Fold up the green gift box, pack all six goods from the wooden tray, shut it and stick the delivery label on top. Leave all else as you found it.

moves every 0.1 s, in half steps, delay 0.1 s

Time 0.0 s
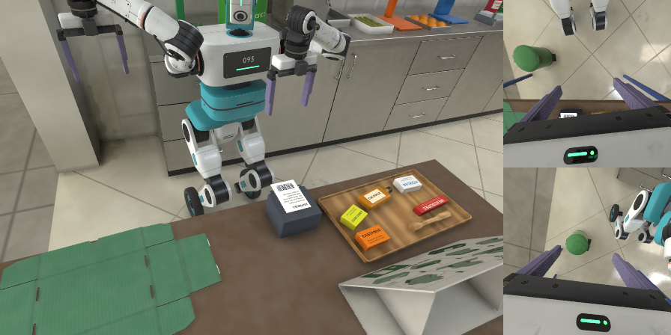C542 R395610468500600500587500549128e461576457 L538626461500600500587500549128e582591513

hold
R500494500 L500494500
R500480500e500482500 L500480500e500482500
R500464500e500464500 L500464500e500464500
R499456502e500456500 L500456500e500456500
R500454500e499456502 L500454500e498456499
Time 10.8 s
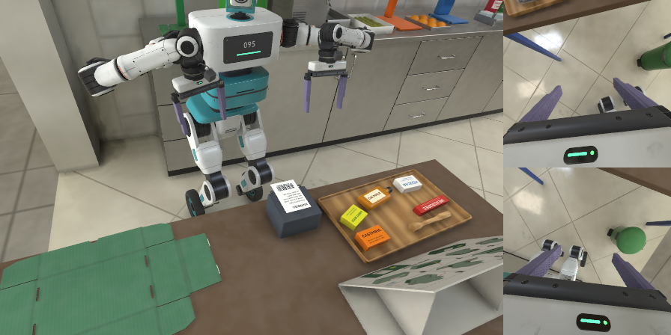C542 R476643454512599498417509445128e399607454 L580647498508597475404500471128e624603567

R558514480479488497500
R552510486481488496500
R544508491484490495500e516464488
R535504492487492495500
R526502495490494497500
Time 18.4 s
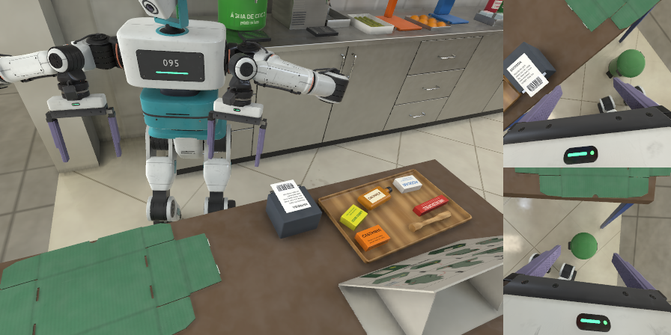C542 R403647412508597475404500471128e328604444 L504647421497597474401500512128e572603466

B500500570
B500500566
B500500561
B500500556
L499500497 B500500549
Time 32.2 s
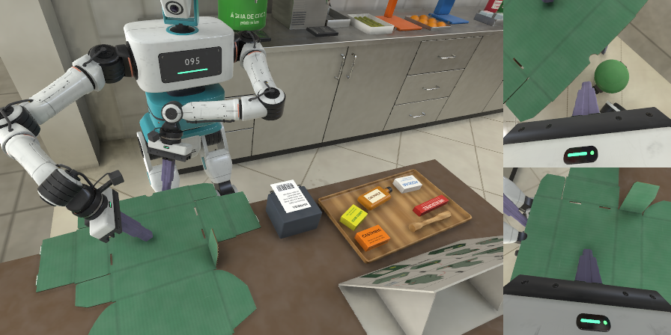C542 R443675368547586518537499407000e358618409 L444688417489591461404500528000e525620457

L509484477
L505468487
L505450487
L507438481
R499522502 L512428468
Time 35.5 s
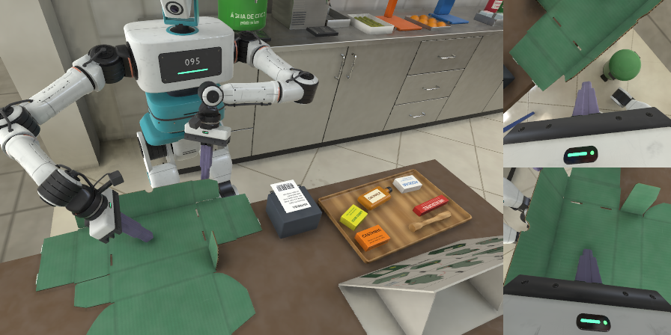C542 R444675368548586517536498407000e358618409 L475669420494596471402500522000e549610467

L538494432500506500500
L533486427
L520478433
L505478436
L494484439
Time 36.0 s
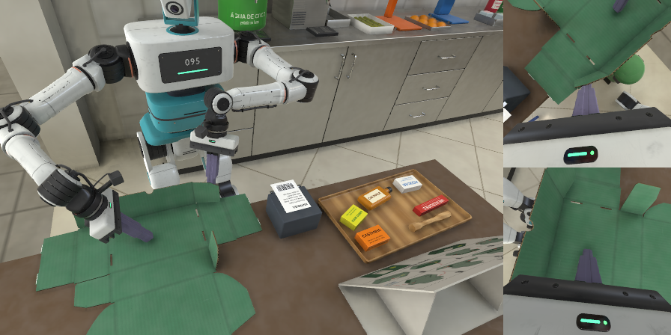C542 R444675368548586517536498407000e358618409 L482665404493596472403500524000e547607465

L476494442
L461502447
L446510462
L437514477
L441520491
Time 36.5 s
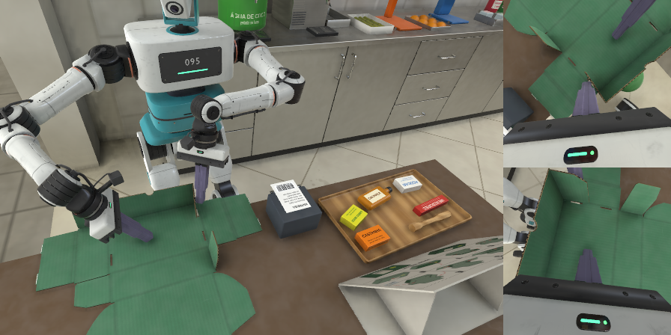C542 R444675368548586517536498407000e358618409 L472665391493596472403500524000e532607457

L450522503
L454520515
L459518522
L477512516
L496500502
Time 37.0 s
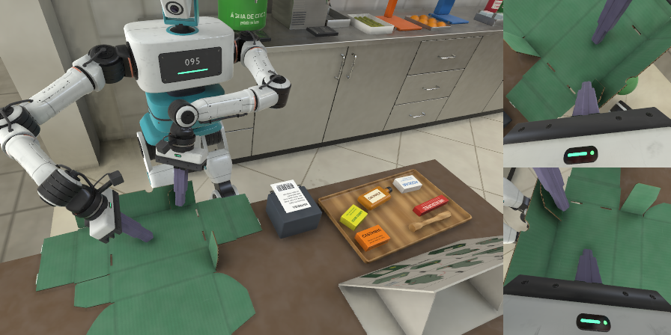C542 R444675368548586517536498407000e358618409 L459670394493596471403501524000e526609455

L517472487
L536442477
L542418483
L543408497499504502500
L543430518485524510500
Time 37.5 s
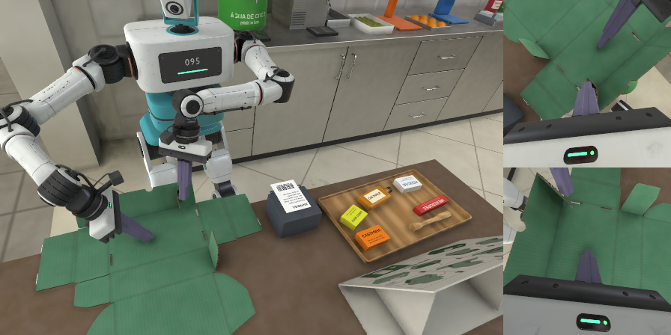C542 R444675368548586517536498407000e358618409 L467653392492595471403500525000e531600457

L542460539471546518500
L549478559461558523500e647574602
L555486572453562528500e645604640
L563516574456548528500
L565550571462524526500
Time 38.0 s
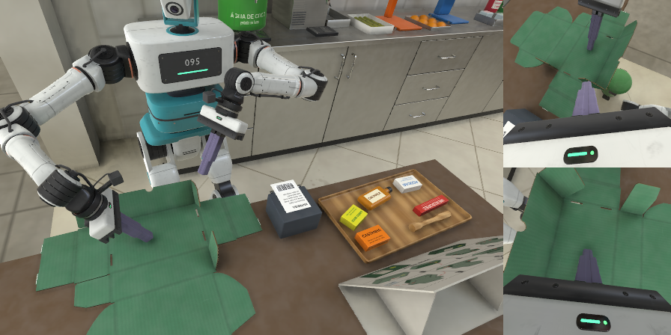C542 R444675368548586517536498407000e358619409 L481646406457577452424499565000e568619488

L560576560469504526500
L556590551474492524500
L540592530476484521500
L523588509476476518500
L511584497476474518500
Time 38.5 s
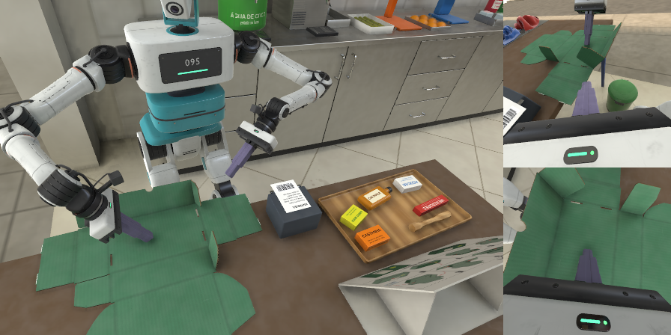C542 R444675368548586517536498407000e358619409 L495668419446549432422501563000e574637528

L507576492479476516500
L503564490483478513500
L502542492489486507500
L502520497495492504500e467534520
Le482518510
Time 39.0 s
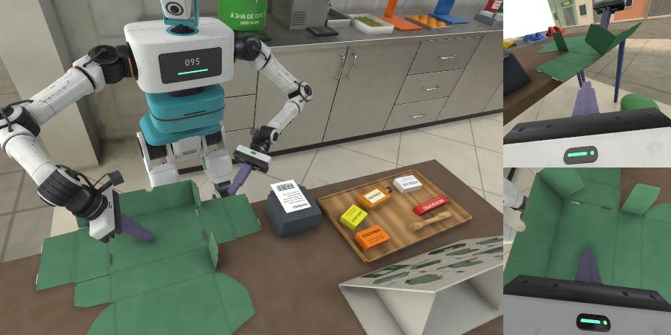C542 R444675368548586517536498407000e358619409 L496684418455531416412501548000e562654540

hold
hold
L504502465e496508472
L509498438e497510445
L512478444e509496449
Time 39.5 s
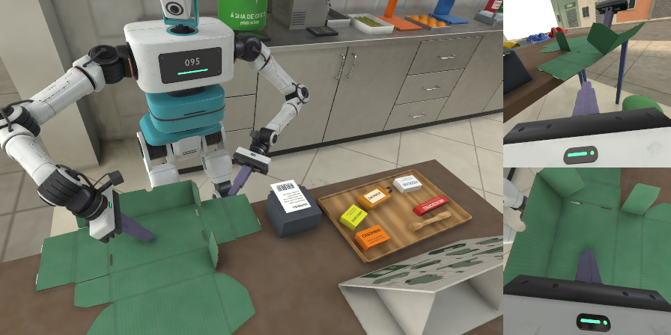C542 R444675368548586517536498407000e358619409 L497684413455530416412500547000e561656534

L514456464501502498500e518482464
L513448470507504495500e523472460
L508446467514504492500e527464446
L495442469524510486500e530450420
L483440474534514481500e526440397
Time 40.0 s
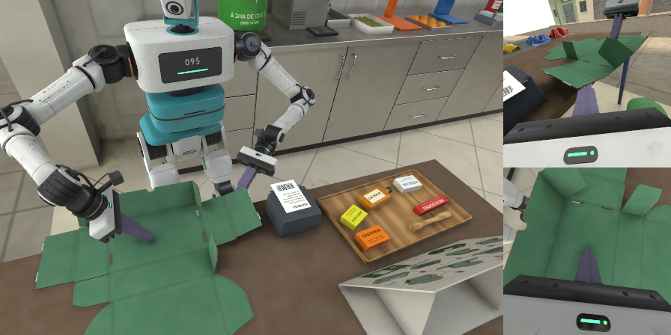C542 R444675368548586517536498407000e358619409 L500672403454539420413500550000e567647519

L472442481539518477500
L464446482538518474500
L457454482536516475500
L456464484533514475500
L456470484525512480500
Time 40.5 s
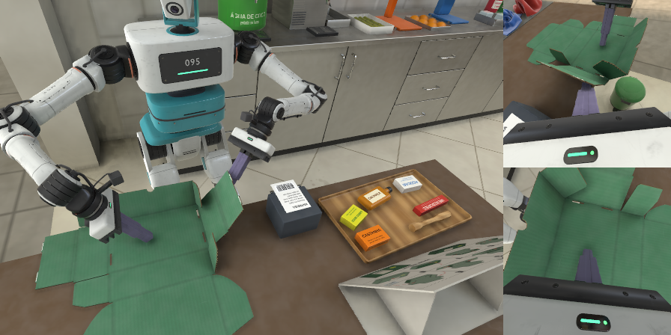C542 R444675368548586517536498407000e358619409 L491657398457573447422500563000e563629486

L464478486515508486500
L498500496498500499500
L532520509486492513500
L546534516476488521500
L537532519471486522500
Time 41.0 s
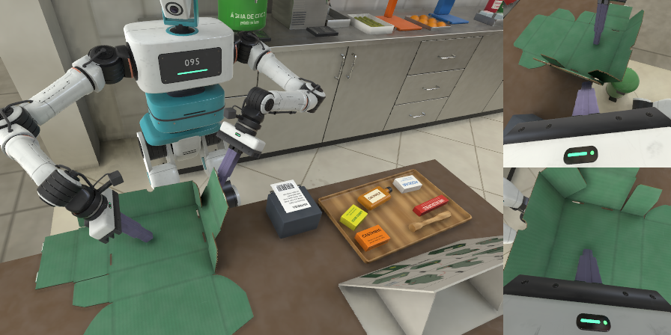C542 R444675368548586517536498407000e358619409 L491657398457573446422500563000e565631490

L510512550480492514500
L481484579495500504515
L454456566508512493500
L440436532516526484535
L428428488524538479500
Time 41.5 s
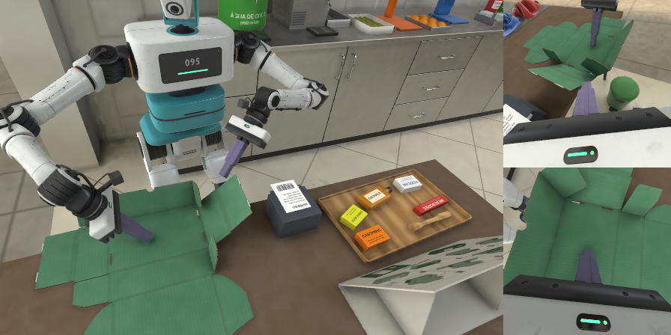C542 R444675368548586517536498407000e358619409 L485650412453570447426501567021e568630495

L424432456526544476527
L420456435523540481500
L422486420517534487509
L429508415511528493500
L436518416506522497500
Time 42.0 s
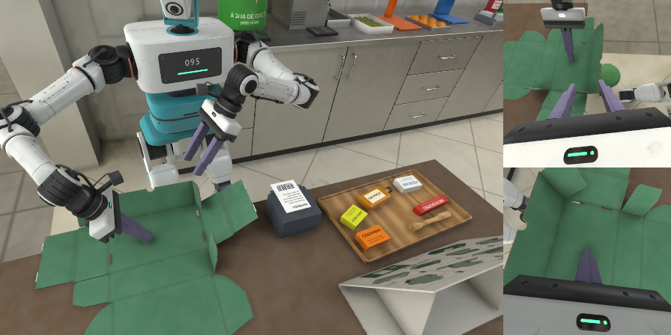C542 R444675368548586517536498407000e358619409 L463641395452585479454496589057e541612462

L444532421505516499505
L452560432505514499500
L462588443503512499500
L479614465
L496624484
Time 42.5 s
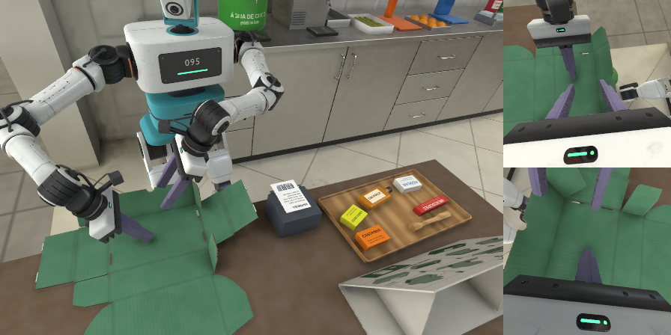C542 R444675368548586517536498407000e358619409 L451656380450586491467491594062e516613453

L504610493
L502580497
L501544498498500499500
hold
hold
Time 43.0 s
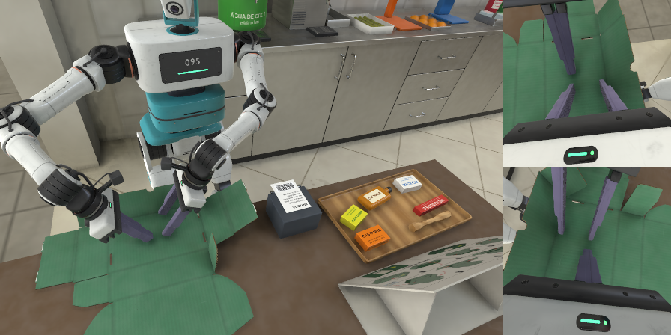C542 R444675368548586517536498407000e358619409 L451674379450586488466494594061e516621455

R483480513
R470438520e473468510
R466400515500502500500
R458398517502506501500
R441414526503524506500
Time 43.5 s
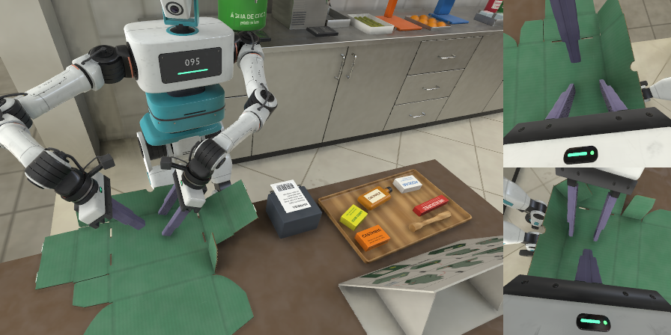C542 R436657372547587516534499406000e351611412 L451675379451586488466494594061e517621455

R425438533503542511500
R420470534503554511500
R420494534504560514500
R419506536505562515500
R420508534504562514500
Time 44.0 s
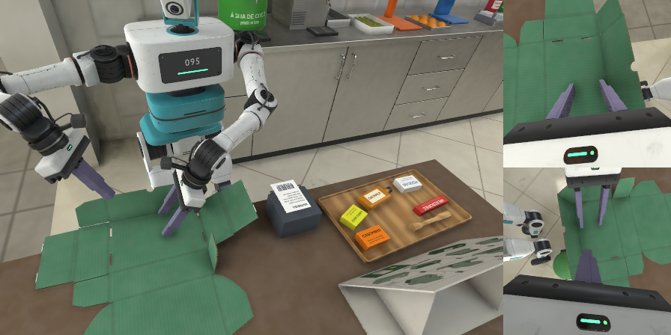C542 R414648383539592495483502401000e332603433 L451675379451586488466494594061e517621455

R417514535504562514500
R419524536504560514500
R438558531503544511500
R461590523503526506500e485488545
R479592516502512504500e494494522
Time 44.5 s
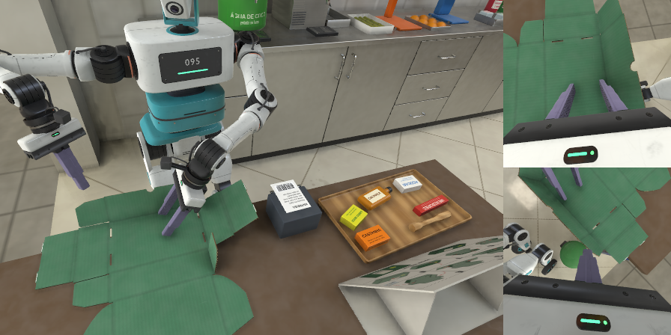C542 R397658392524595482442500419000e323597452 L451675379451586488466494594061e517621455

R495572501502504501500e500498500
R509536466e511512465
R520502430
R527480426
R528472440
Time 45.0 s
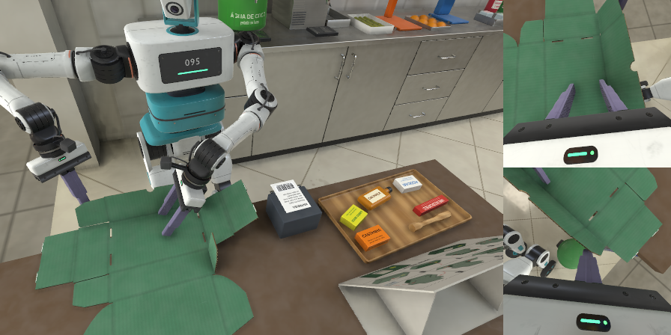C542 R398669384523596482439500421000e326601442 L451675379451586488466494594061e517621455

R534472453
R542476460
R554486471
R563496483
R566506502
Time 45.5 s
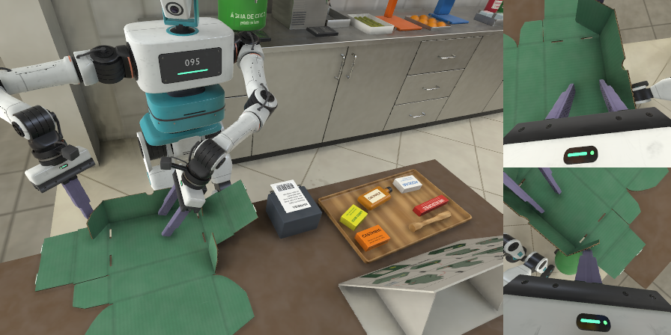C542 R410663373523596483439500421000e335606428 L451675379451586487466494594061e517621455

R563516518
R552524530
R538528534e512502488
R524528537
R516524540
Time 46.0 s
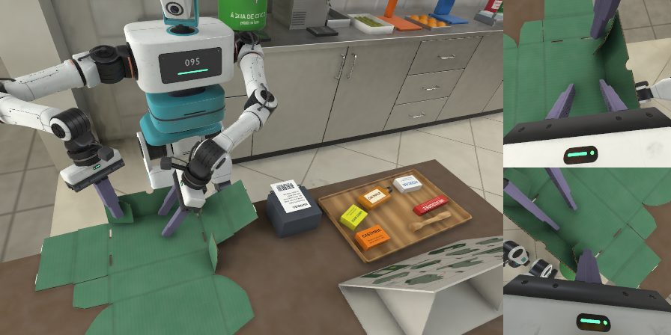C542 R424668381523596482439499421000e340608422 L451675379451586487466494594061e517621455

R508516526
R501504505
R493472480
R485438461
R477414461
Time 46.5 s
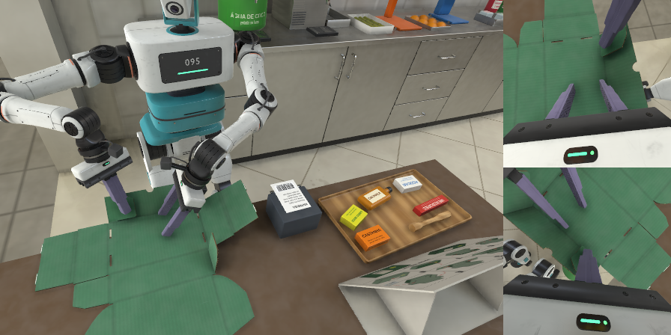C542 R424665382523596482439500421000e340607422 L451675379451586487466494594061e517621455

R468408463500496500500
R461442436496482491500 L502518504501502498500
R459486404493466484500 L500514507499504497500
R454506385491458481500 L498512515501504498500
R454512380489458480500 L495512520
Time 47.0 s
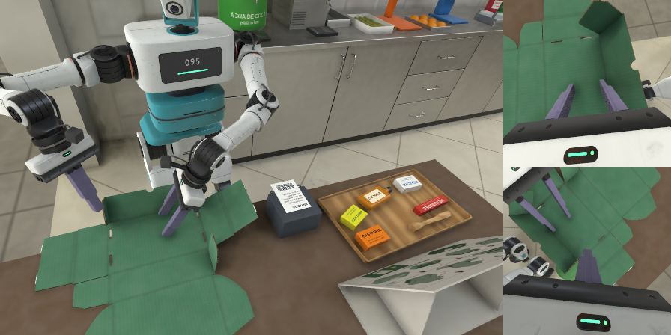C542 R414650363534593484455502411000e338606424 L451675379452586486468497595062e519622456

R459528384483462478500 L495516516509500501500
R469550387478468478500 L498518508512500503500
R479574397474480478500
R490588411469488477500
R493580429473494482500
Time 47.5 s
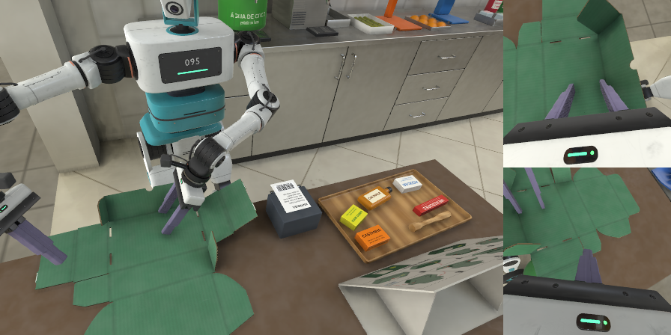C542 R405662334558579482482491402000e345614417 L451675381450586487468495595062e519622456

R497562450480498486500
R500538472488500493500e508516498
R500518488e502502501
R499506495497502501500e497498501
hold
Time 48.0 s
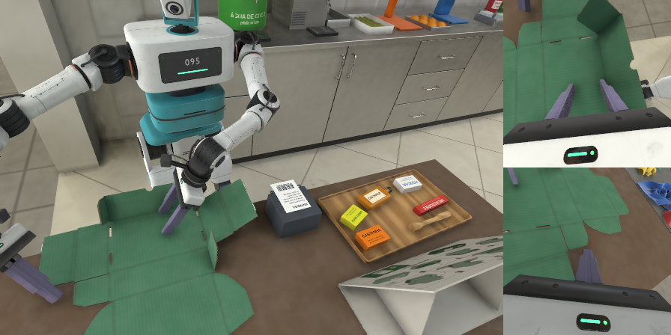C542 R405673324565571473483479404000e348618416 L451675381451586487468496595062e519622456

R499504497500500500500
hold
hold
R500500500
hold
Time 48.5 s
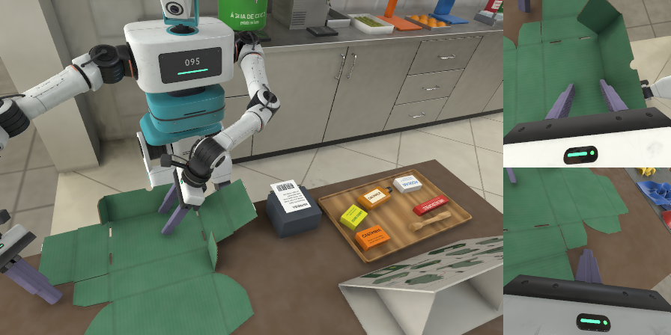C542 R405673324565571473483479404000e348618416 L451675381451586487468496595062e519622456

R500502496
R503504490503498499500
R506504490 L501518503498500496500
L502512497478498490500
R509502501 L501508494469498486500
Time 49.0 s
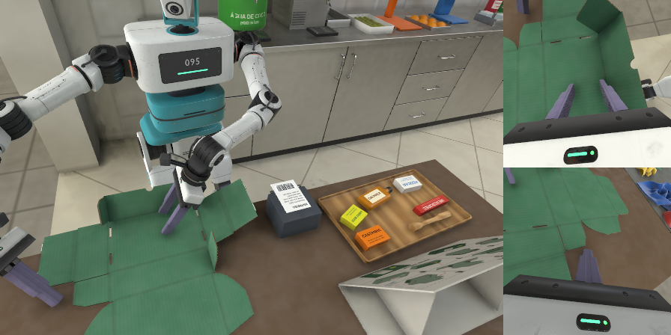C542 R405673323565571474484480403000e351618414 L451675381454586479467505594062e523623457

R523502509 L500506496469500489500
R525502508 L501506498477500491500e525514512
R516502505 L501506498487500495500
R511502504513500505500 L502508497503500502500
R515500506536500514500 L503508495527500509500
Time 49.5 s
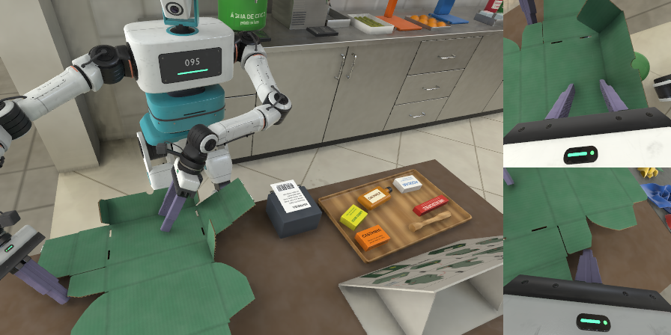C542 R410673325563575480484487402000e352618413 L451675380458585469468519593062e528625459

R521490508539500513500 L504512493539498513500
R522480510519498507500 L503516495539498513500
R526472515505498503500 L502518497527500509500
R537462519 L501518498512500503500
R552464526 L500520500504498500500
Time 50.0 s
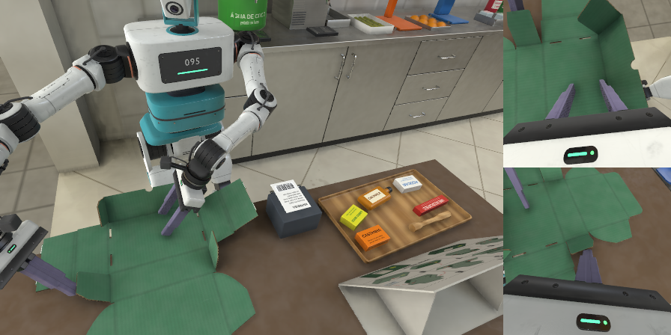C542 R417666328559580491485500401000e360614407 L451674380450586489468493594061e516620455

R555472532
R555488537
R561504543
R558522539
R552536530
